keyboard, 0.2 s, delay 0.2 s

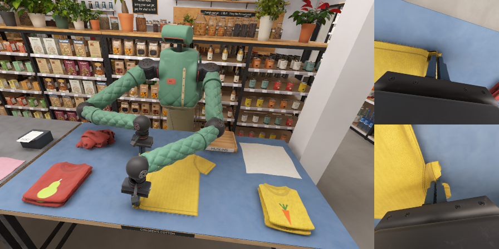R -227 662 804, -7 100 1, -99 -7 9, 3. L -194 687 510, -14 99 1, -99 -14 9, 5. Base. Camera 711, 2 49 87, 100 -5 0

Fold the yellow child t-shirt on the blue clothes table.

R> d24 r15 s2 j3 x3 L> d7 r5 j5 z2
